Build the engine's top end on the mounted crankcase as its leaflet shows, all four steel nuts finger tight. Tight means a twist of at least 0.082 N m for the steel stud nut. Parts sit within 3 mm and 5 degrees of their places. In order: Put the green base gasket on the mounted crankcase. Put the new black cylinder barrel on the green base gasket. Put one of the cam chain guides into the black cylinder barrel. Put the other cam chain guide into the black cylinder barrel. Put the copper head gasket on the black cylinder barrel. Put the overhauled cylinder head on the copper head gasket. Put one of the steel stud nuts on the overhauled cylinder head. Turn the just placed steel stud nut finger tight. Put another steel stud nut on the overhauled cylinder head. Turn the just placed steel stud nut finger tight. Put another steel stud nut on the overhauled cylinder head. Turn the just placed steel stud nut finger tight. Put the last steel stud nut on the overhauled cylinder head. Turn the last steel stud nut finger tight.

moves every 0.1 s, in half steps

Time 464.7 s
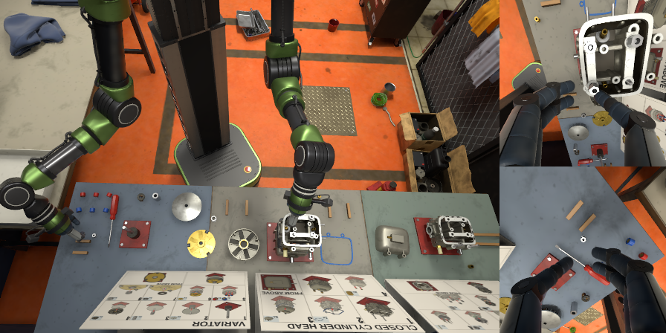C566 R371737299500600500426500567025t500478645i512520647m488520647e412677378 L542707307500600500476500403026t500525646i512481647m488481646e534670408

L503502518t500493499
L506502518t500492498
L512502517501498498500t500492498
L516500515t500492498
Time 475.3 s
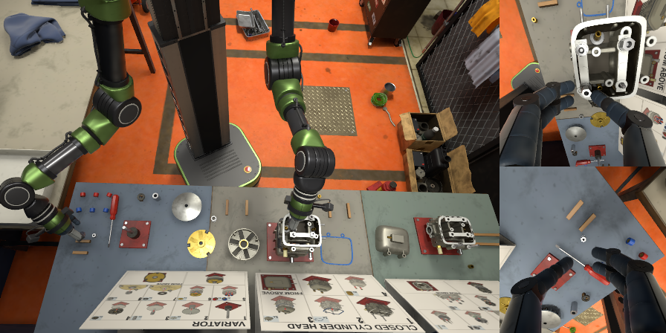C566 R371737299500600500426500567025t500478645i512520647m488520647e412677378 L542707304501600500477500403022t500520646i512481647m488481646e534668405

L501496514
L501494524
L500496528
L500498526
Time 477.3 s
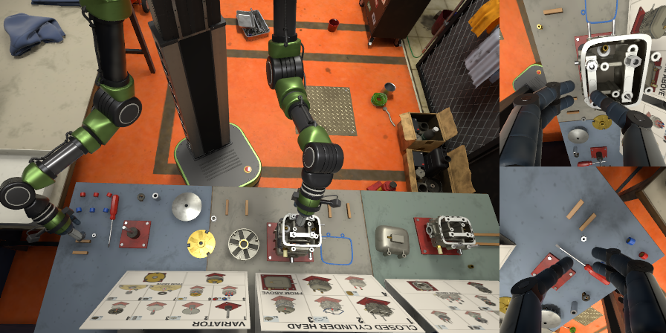C566 R372737299500600500426500567025t500478645i512520647m488520647e412677378 L547707306501600500477500403022t500521646i512481647m488481646e536669407

L483498499t500506501
L482496503t500503501
L484496507
L485498509t500498500
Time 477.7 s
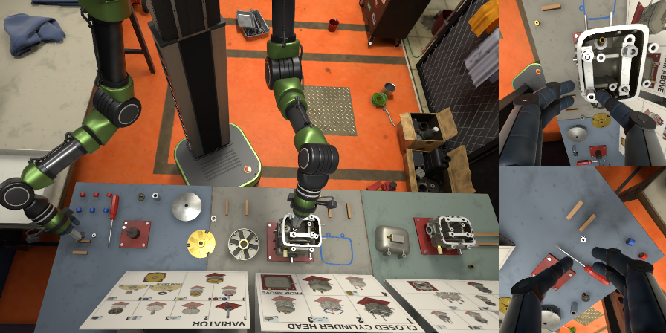C566 R371737299500600500426500568025t500478645i512520647m488520647e412677378 L544707306501600500477500403029t500527647i512481647m488481646e535669407

L488500511t500496499
L490500512t500494498
L493500515t500493498
L496500515t500492498
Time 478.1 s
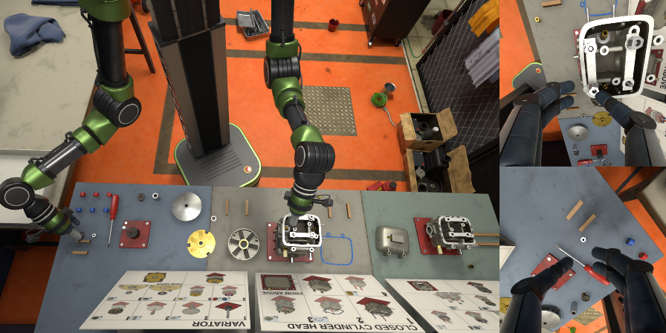C566 R371737299500600500426500567025t500478645i512520647m488520647e412677378 L542707307500600500477500403028t500526647i512481647m488481646e534670408

L499502517t500491498
L503502518t500490498
L508502519t500490498
L513500519t500490497
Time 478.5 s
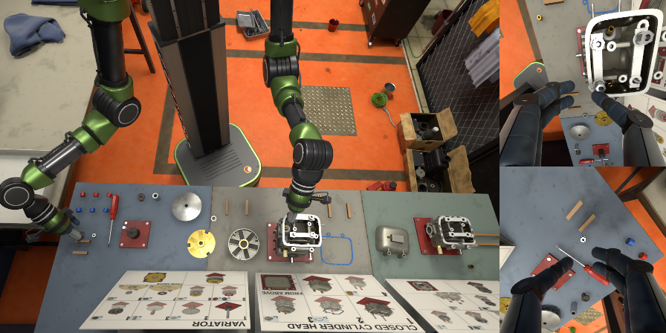C566 R371737299500600500426500567025t500478645i512520647m488520647e412677378 L542707310500600500476500403021t500519645i512481647m488481646e533671410

L520498514t500493498
L521498509
L520500504t500502501
L517500498t500505501
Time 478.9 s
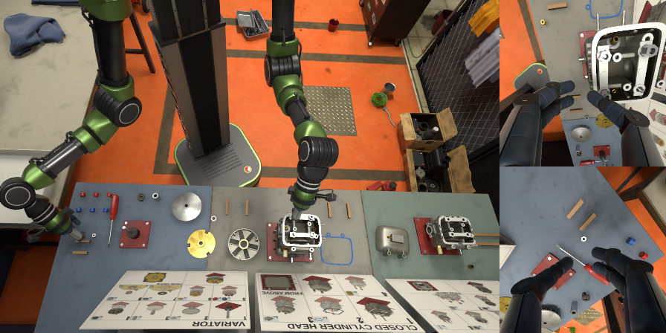C566 R372737299500600500426500567025t500478645i512520647m488520647e413677378 L545707311500600500477500403017t500515644i512481647m488481646e534671411

L515498494t500505501
L512498489t500505501
L509498486t500506502
L503500484t500506502
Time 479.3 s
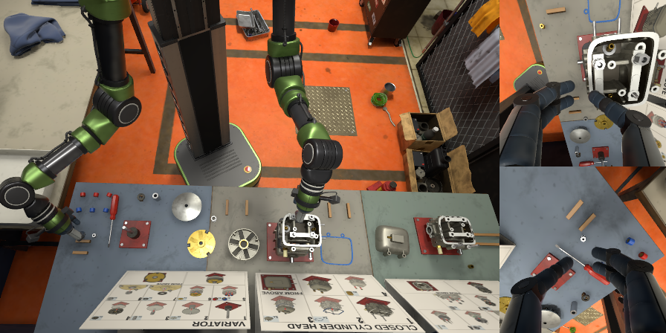C566 R371737299500600500426500567025t500478645i512520647m488520647e412677378 L547707309501600500477500403018t500517644i512481647m488481646e535670409

L499500486t500507502
L493500486t500507502
L489498491t500508502
L487496494
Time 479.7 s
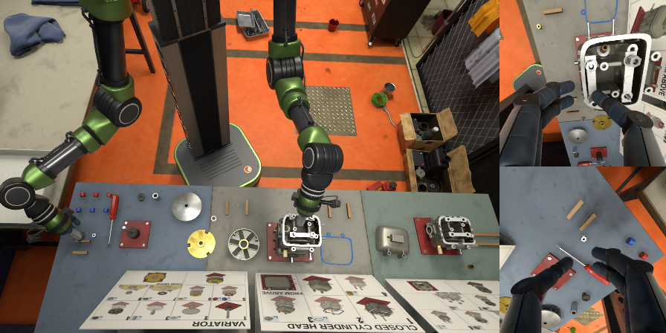C566 R372737299500600500426500567025t500478645i512520647m488520647e412677378 L547707306501600500477500403024t500522646i512481647m488481646e536669407

L483496499
L483496502
L484498507t500499500
L485498509t500497499
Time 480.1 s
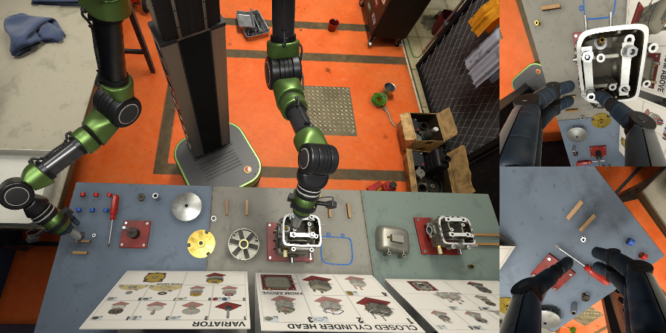C566 R371737299500600500426500568025t500478645i512520647m488520647e412677378 L544707306501600500477500403028t500526647i512481647m488481646e535669406

L485500503t500495499
L485502496t500494499
L489502494t500494499
Lt500495499
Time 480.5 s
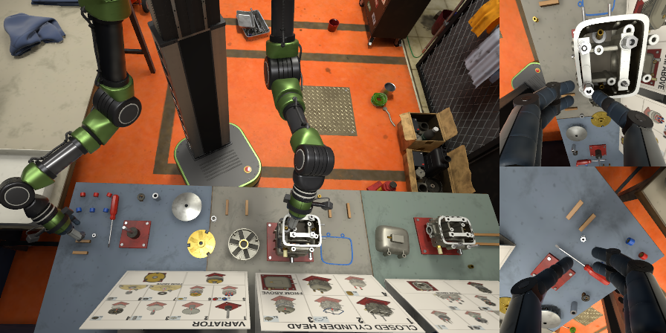C566 R371737299500600500426500567025t500478645i512520647m488520647e412677378 L542707305501600500477500403022t500521646i512481647m488481646e534669406

L500500500t500498499
hold
Lt500501500
hold
L500498500500492500500t500498500i500502500m500501500
L501500493500476500500t500495498i500504499m500504499
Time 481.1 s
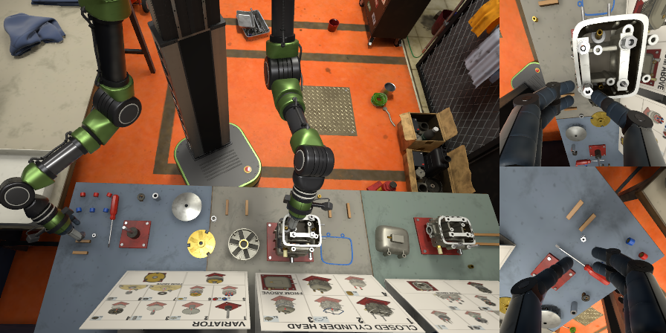C566 R371737299500600500426500567025t500478645i512520647m488520647e412677378 L542707305500600500478500402021t500520645i512481647m488481646e534669406

L500500490500472500500t500498500i500501500m500501500
L501500493499480502500t500501500
hold
hold
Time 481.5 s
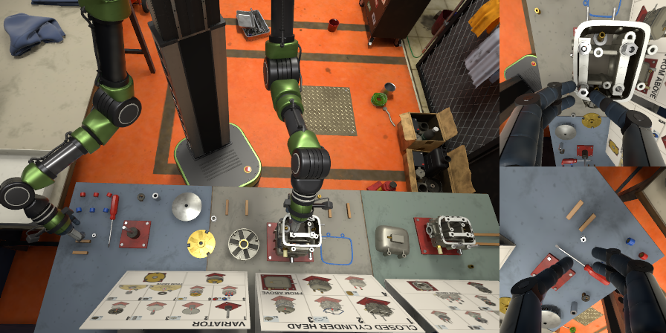C566 R371737299500600500426500567025t500478645i512520647m488520647e412677378 L542708303500600500490500400018t500518645i512483646m488482646e533668405

hold
L501498506498498499500t500497500i500504500m500503500
Lm500504500
Lt500496500i500505500m500504500
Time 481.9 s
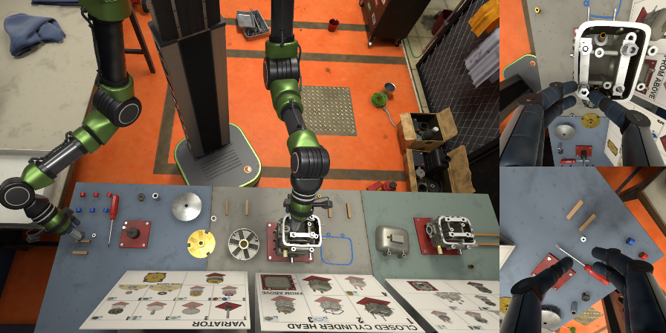C566 R371737299500600500426500567025t500478645i512520647m488520647e412677378 L542708303500600500491500400014t500516645i512485646m488485646e533668405

Lt500496500i500505500m500504500
Lt500496500i500505500m500504500
L502500504500506500500t500496500i500505500m500504500
L502500507500538500500t500501500i500502500m500504500
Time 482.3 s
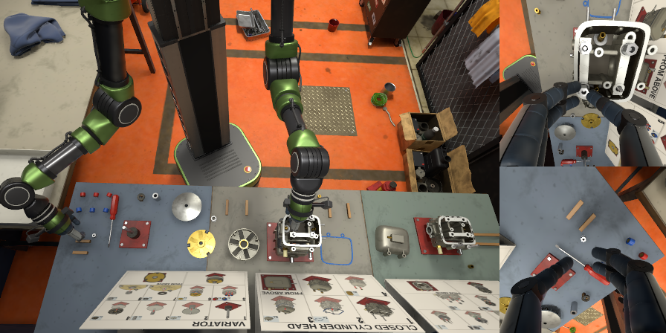C566 R371737299500600500426500567025t500478645i512520647m488520647e412677378 L542708303500600500489500401007t500513645i512490647m488489646e533668405

L504500508501576498500i500500499m500504500
L505500507500602500500m500504500
L506498505500612500500i500499500m500505500
L506498505500614503500t500497499i500503499m500501499
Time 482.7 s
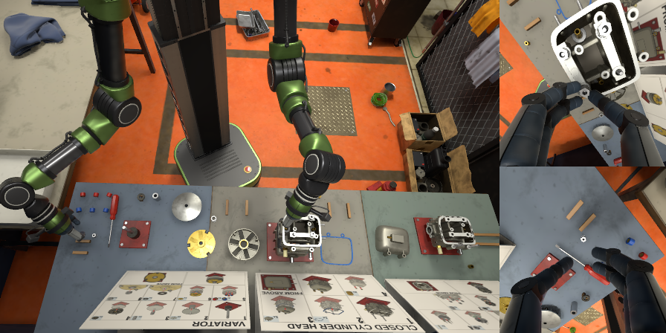C566 R371737299500600500426500567025t500478645i512520647m488520647e412677378 L542708304501600500436501423007t500516645i512489646m488494646e536666402

L506496505500616503500t500490496i500508497m500505497
L506496505500616503500t500484493i500513495m500509495
L507496504499616502500t500484493i500513495m500509496
L507496501500616503500
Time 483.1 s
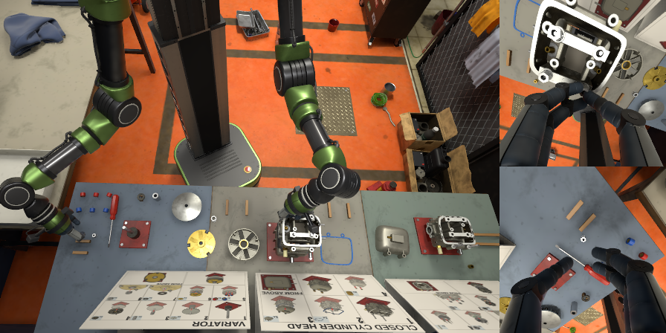C566 R371737299500600500426500567025t500478645i512520647m488520647e412677378 L543708304501600499402501482000t500508643i512493645m488501643e541659394

L507496501502608501500
L507496501502576501500i500512495m500503499
hold
Lt500491496
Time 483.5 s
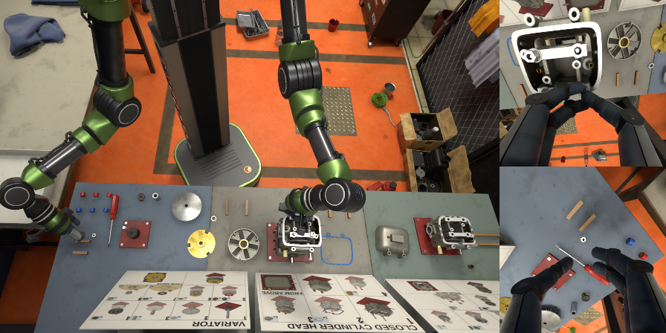C566 R371737299500600500426500567025t500478645i512520647m488520647e412677378 L543708304499600500403499523000t500507642i512493646m488504642e542651385

hold
Lt500490496
L503498503
Lt500495497i500507497
Lt500499500i500501500m500501500
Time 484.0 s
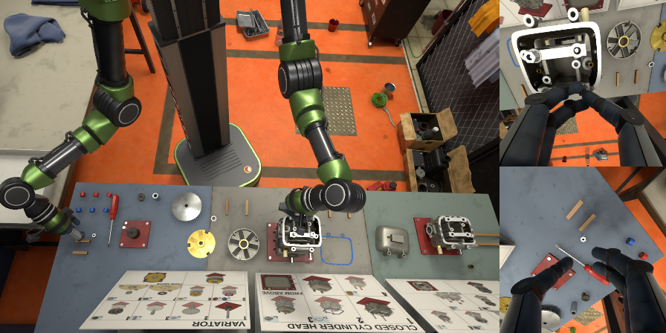C566 R371737299500600500426500567025t500478645i512520647m488520647e412677378 L543708304499600500403499525000t500508643i512491647m488504642e542651385

Lt500501500i500500499m500498500
Lt500502499i500499499m500497500
Lt500503499i500496499m500495500
Lt500508500i500492500m500486502
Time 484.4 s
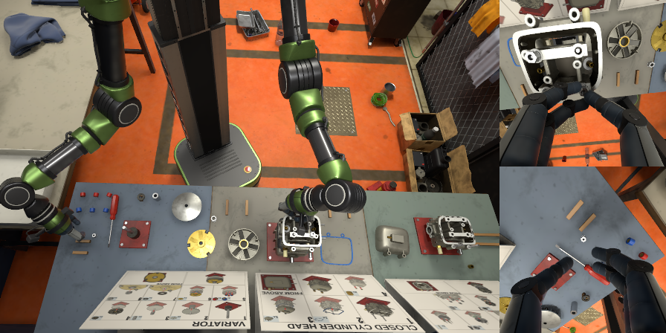C566 R371737299500600500426500567025t500478645i512520647m488520647e412677378 L544708304499600500403499524000t500511642i512489646m488502642e542651385

Lt500511502m500484503
Lt500511503m500485504
Lt500504502
Lt500499501m500494502
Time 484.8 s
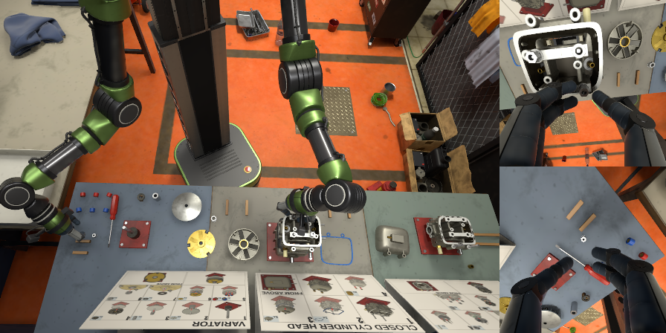C566 R371737299500600500426500567025t500478645i512520647m488520647e412677378 L544708304500600500403500524019t500522645i512483646m488486645e542651385

hold
hold
L500498503500478500500
L496498502498436499500
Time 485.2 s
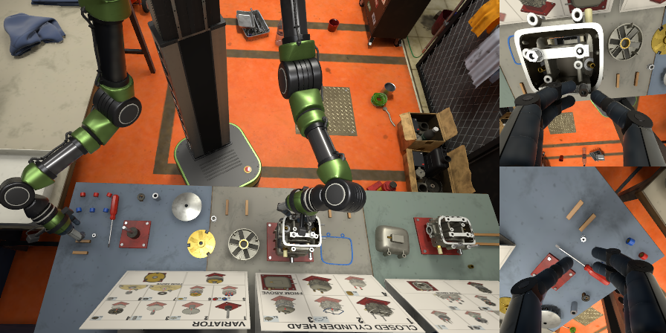C566 R371737299500600500426500567025t500478645i512520647m488520647e412677378 L544708304500600500401500517020t500519645i512483646m488482646e542651385

L493498502498398499500
L492498501500378500500
L494498498499374502500
L497498495499372502500
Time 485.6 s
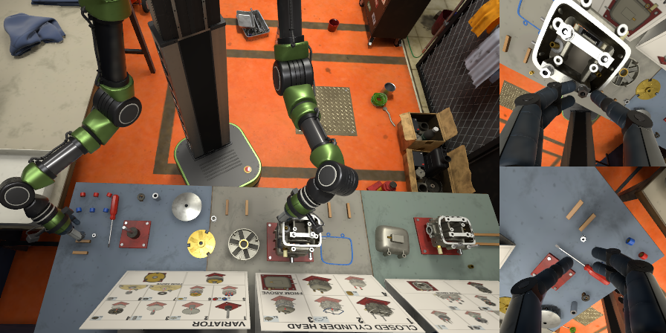C566 R371737299500600500426500567025t500478645i512520647m488520647e412677378 L543708303501600501414501449020t500519645i512482646m488482646e540661395

L501498496497372500500
L503498497497372500500
L503498497497394500500
L501498498497436500500
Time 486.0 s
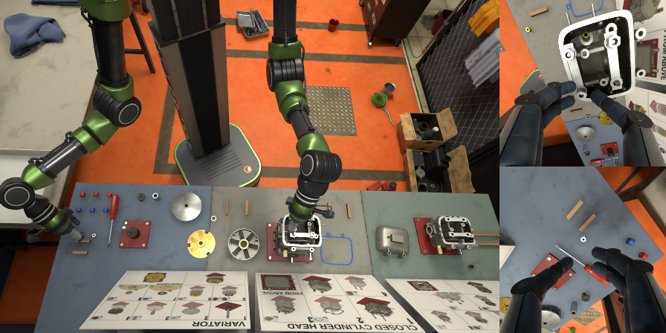C566 R371737299500600500426500567025t500478645i512520647m488520647e412677378 L543708302500600501468501405020t500519645i512482646m488482646e535666402

L502498501498472499500
hold
L500498503
hold
Lt500496500i500504500m500504500
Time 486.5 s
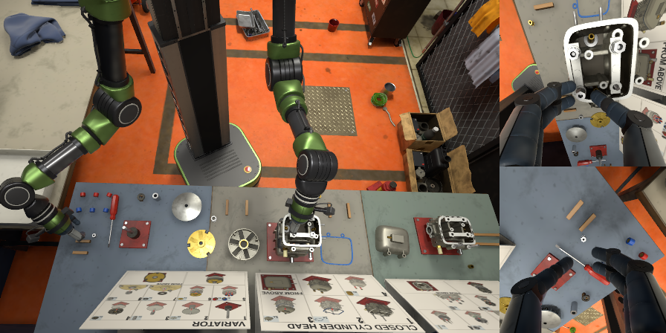C566 R371737299500600500426500567025t500478645i512520647m488520647e412677378 L543708302500600500474500403020t500519645i512482646m488482646e535667403

hold
L500498503t500496500i500504500m500504500
Lt500496500i500504500m500504500
L500498503500508500500t500496500i500504500m500504500
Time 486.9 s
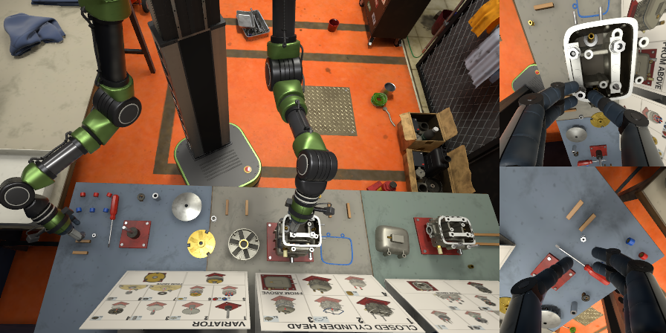C566 R371737299500600500426500567025t500478645i512520647m488520647e412677378 L543707302500600500474500403011t500515645i512487646m488487646e535667403

L500498503500544500500t500496500i500504500m500505500
L499498504500586500500t500496500i500505500m500505500
L499498504499614502500t500496500i500505500m500505500
L499498504499626502500t500501500i500499500m500505500
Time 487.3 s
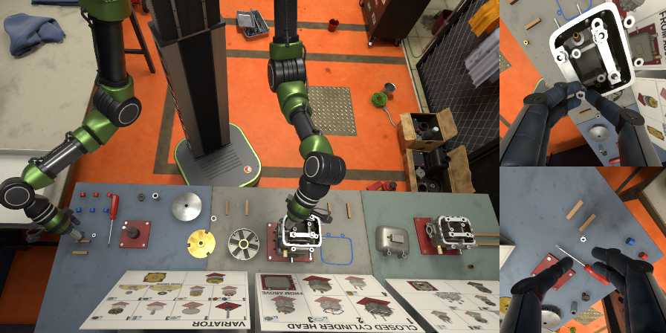C566 R371737299500600500426500567025t500478645i512520647m488520647e412677378 L543708302501600500438501421003t500511646i512490647m488492647e537665400

L501498506500628503500t500497499i500503499m500502499
L501498506500630503500t500493497i500506498m500504498
L501498506500630503500t500488496i500509497m500506497
L501496506500622503500t500489495m500506497
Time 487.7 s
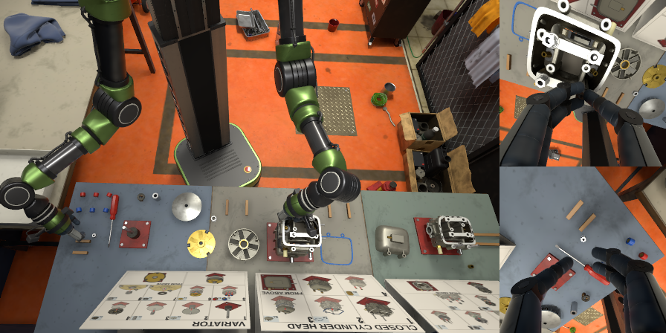C566 R371737299500600500426500567025t500478645i512520647m488520647e412677378 L542708303501600500401500487000t500509645i512494646m488496645e541656390

L501496506502586501500i500506497
hold
L503496503500516500500t500491496
hold
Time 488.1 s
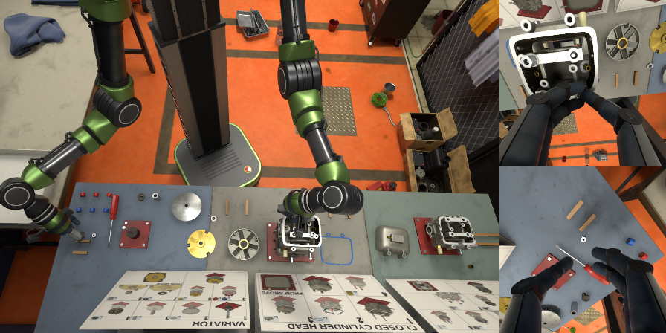C566 R371737299500600500426500567025t500478645i512520647m488520647e413677378 L542708303499600500403499524000t500508645i512494646m488496645e542650384

L503496503
hold
Lt500492497i500505498m500503499
Lt500500499i500499499m500497500
Lt500507500i500492500m500489501
Lt500510501i500489501m500487502
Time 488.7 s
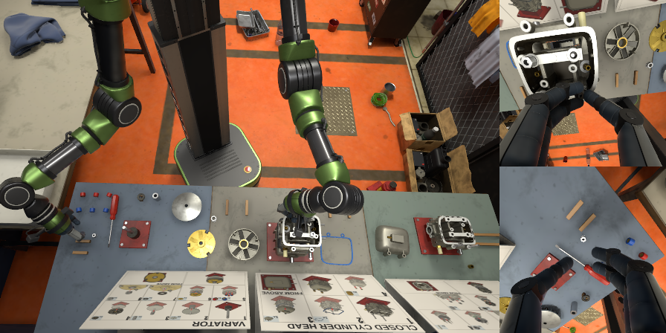C566 R371737299500600500426500567025t500478645i512520647m488520647e412677378 L542708303499600500403499525000t500510645i512492646m488494645e542650384

Lt500510501i500489501m500486502
Lt500505501m500491501
Li500498500m500497500
hold
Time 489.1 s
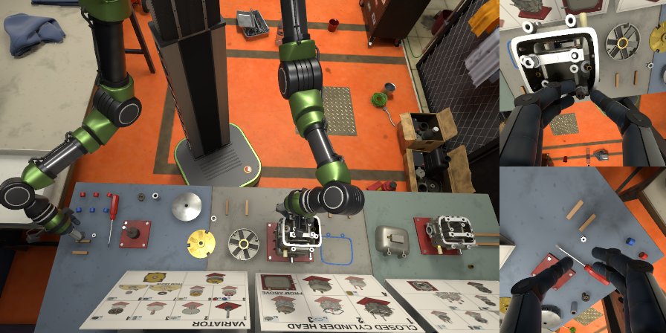C566 R371737299500600500426500567025t500478645i512520647m488520647e412677378 L543707303500600500403500525020t500519646i512481647m488481647e542650384

L500498503500480500500i500501500m500501500
L499498502500444500500
L499500502500410500500m500501500
L499500502500392500500
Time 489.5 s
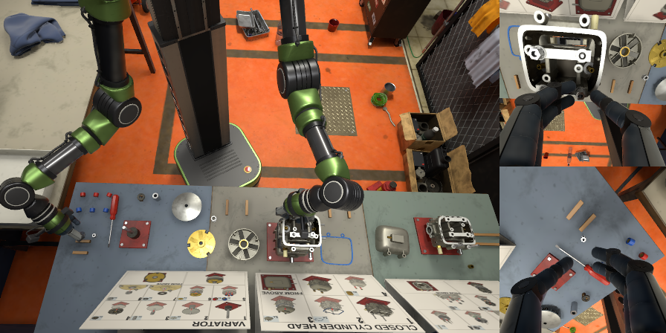C566 R371737299500600500426500567025t500478645i512520647m488520647e412677378 L542708303500600500400500499019t500519646i512482647m488482647e541654388

L500498503498386499500
L502498501498384499500
L502498501497384500500
L503498500497384500500
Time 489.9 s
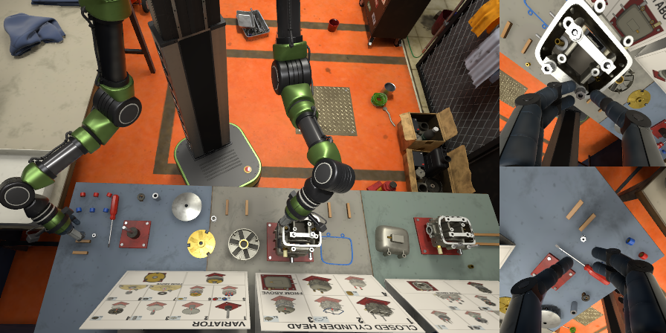C566 R371737299500600500426500567025t500478645i512520647m488520647e412677378 L543708302501600501424501435019t500519646i512482647m488482647e538663398

L503498500497386500500
L502498501497386500500
L502498501497406500500
L502498501497442500500
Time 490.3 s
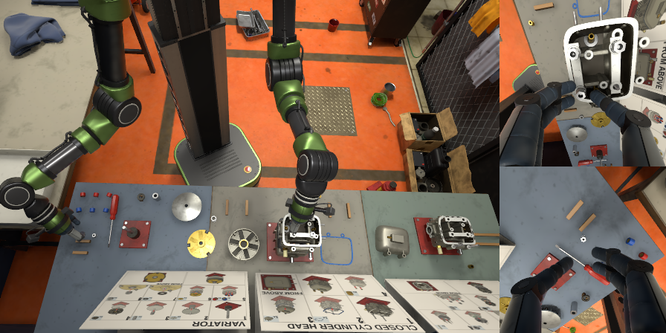C566 R371737299500600500426500567025t500478645i512520647m488520647e412677378 L543708302500600500480500402019t500519646i512482647m488482647e534667403

hold
hold
hold
hold
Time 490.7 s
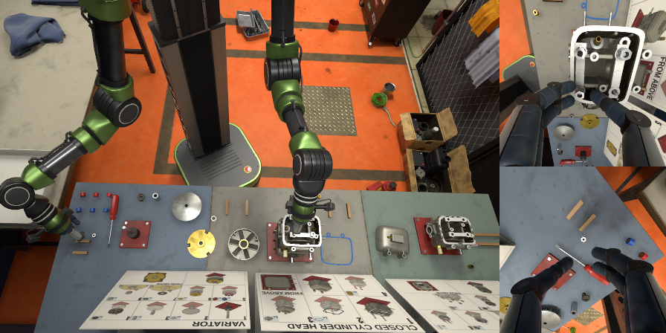C566 R371737299500600500426500567025t500478645i512520647m488520647e412677378 L543707302500600500491500400019t500519646i512482647m488482647e534668404

L495500512501532498500
L492500516501558498500
L493500515500554500500
L498498509
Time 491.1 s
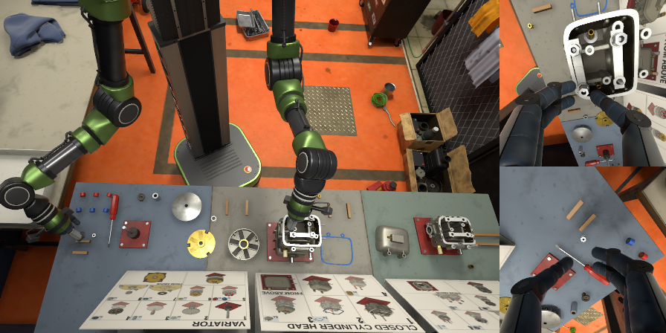C566 R371737299500600500426500567025t500478645i512520647m488520647e412677378 L542708304501600500466500406019t500519646i512482647m488482647e534668404

hold
hold
hold
L500498503502500501500t500495500i500504500m500504500
Lt500494500i500505500m500505500
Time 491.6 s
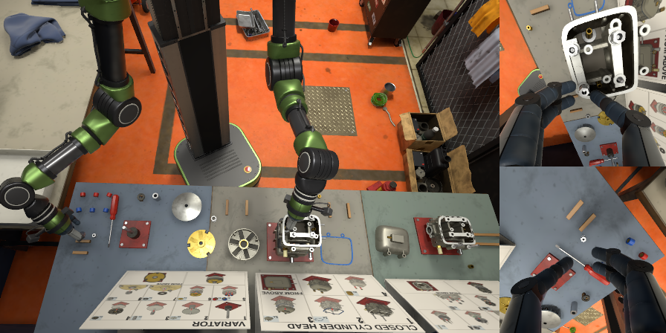C566 R371737299500600500426500567025t500478645i512520647m488520647e412677378 L542708304500600500464500407018t500518646i512483647m488483647e535668404

L502498501t500494500i500505500m500505500
Lt500494500i500505500m500505500
Lt500499500i500505500m500505500
L500498503500504500500t500500499i500505500m500506500
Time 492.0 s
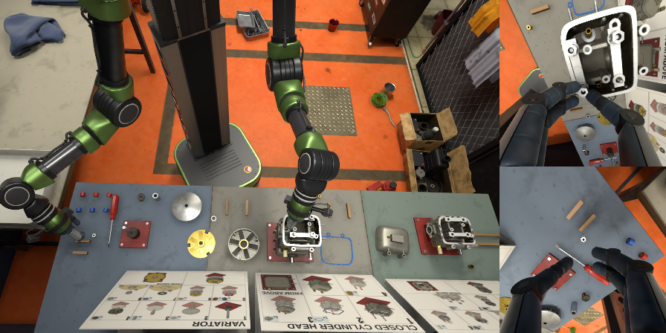C566 R371737299500600500426500567025t500478645i512520647m488520647e412677378 L542708303500600501464501407007t500513646i512488647m488489647e535667404

L501498506500520500500i500500499m500506500
L502498504500540500500t500498499i500502499m500503499
L503500505500554500500t500492498i500506498m500503498
L503498505500560500500t500487495i500510496m500506496
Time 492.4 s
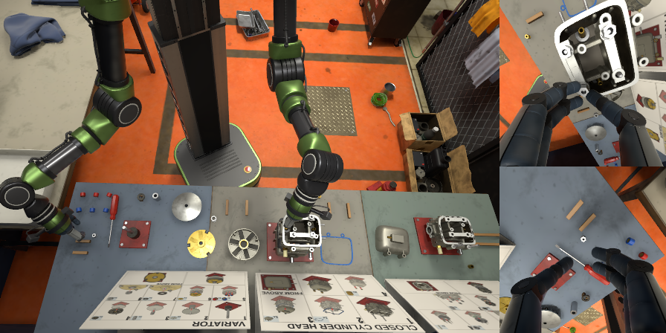C566 R371737299500600500426500567025t500478645i512520647m488520647e412677378 L542708304501600501447501415003t500512646i512489647m488494646e536666402

L503498505500560500500t500491496i500508497m500503498
L503500505500560500500t500491496i500508497m500503499
L506498505500560503500t500491496i500509497m500502499
L505498504500558503500t500494498i500507498m500501500
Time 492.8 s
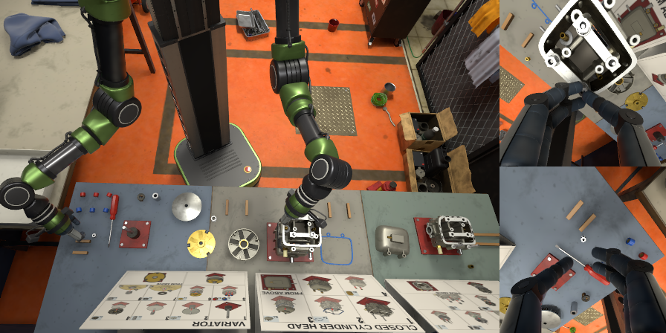C566 R371737299500600500426500567025t500478645i512520647m488520647e412677378 L542708304501600501420501440000t500508644i512492646m488498644e538663398

L505498504500540503500t500493497i500508497m500502499
L503498503500520500500t500491496i500509496m500503499
Lt500490495i500510495m500504498
Lt500489495i500511495
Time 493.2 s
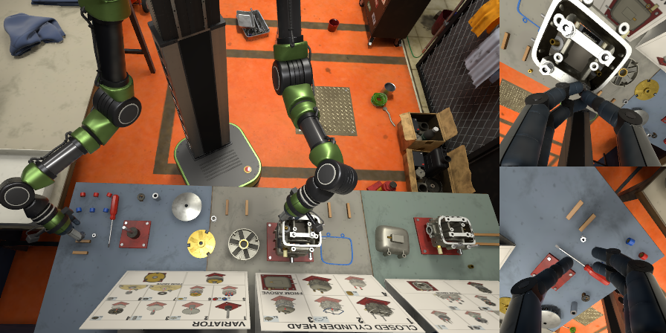C566 R371737299500600500426500567025t500478645i512520647m488520647e412677378 L542708304500600501411501455000t500506643i512492646m488501643e540661396

L505498504500500500500
hold
hold
L505498504500518500500
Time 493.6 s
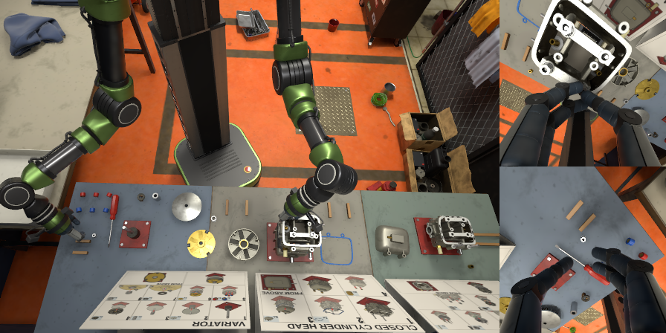C566 R371737299500600500426500567025t500478645i512520647m488520647e412677378 L542708304500600501410501456000t500506643i512492646m488502642e540661396

L505498504500540500500
L507498504500554500500
L507498504500558500500
L509498502500560500500
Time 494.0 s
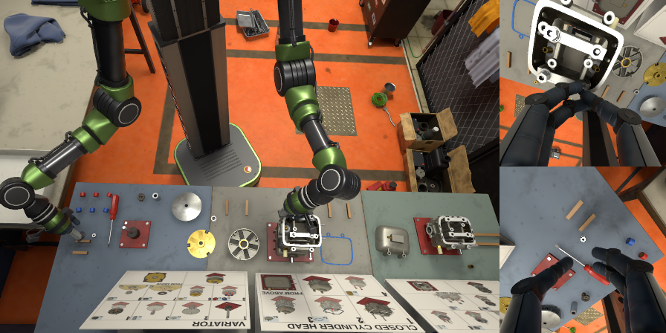C566 R371737299500600500426500567025t500478645i512520647m488520647e413677378 L543708304500600500402501482000t500505643i512492646m488502642e541658392

L507498501500560500500
L507498501500560500500
L507498501500558500500
L506498499500540500500
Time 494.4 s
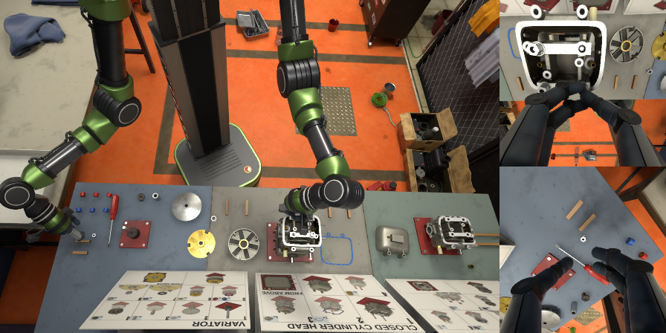C566 R371737299500600500426500567025t500478645i512520647m488520647e413677378 L543708305500600500402500517000t500505643i512492646m488503642e542652386

hold
hold
hold
hold
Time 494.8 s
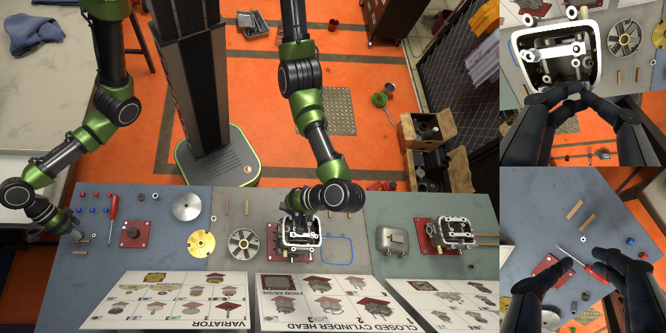C566 R371737299500600500426500567025t500478645i512520647m488520647e412677378 L544707305500600500404500526000t500506643i512490647m488502642e542651384

L502500501500500500500
hold
hold
hold
Lt500493497i500510496
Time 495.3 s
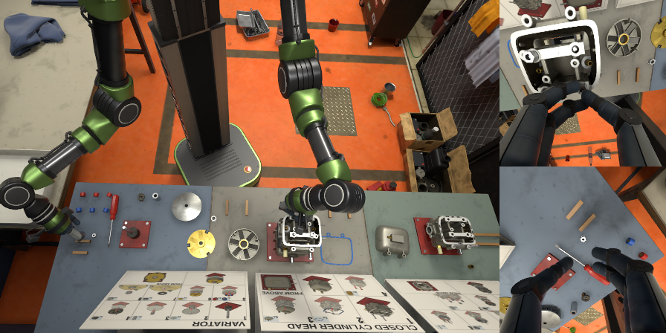C566 R371737299500600500426500567025t500478645i512520647m488520647e412677378 L543707305500600500404500527000t500507644i512488648m488503642e542651384

Lt500499499i500502499
Lt500501500i500500499m500498500
Lt500502500i500499500m500496501
Lt500503500i500498500m500495501
